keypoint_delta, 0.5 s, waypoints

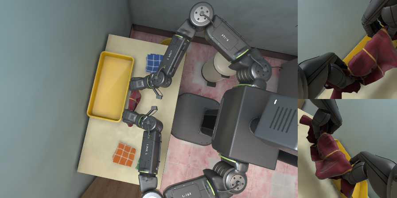R -79 871 127, -26 96 6, -96 -25 -14, 0, tips 15 34 103, 17 47 104, 2 38 105, -11 38 102, -23 40 92. L -112 871 -5, -26 96 6, 91 27 -32, 1, tips 13 -24 104, 17 -39 104, 4 -36 104, -11 -38 102, -23 -40 92. Base. Camera 995, 0 100 8, 100 0 0

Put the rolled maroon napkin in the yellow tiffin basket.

R355521592470493506463484503t499506498i500497499m501497498r500500500l500500500 L358521590463490507472488503t501488497i500507497m500502499r500500500l501500500 B500500500
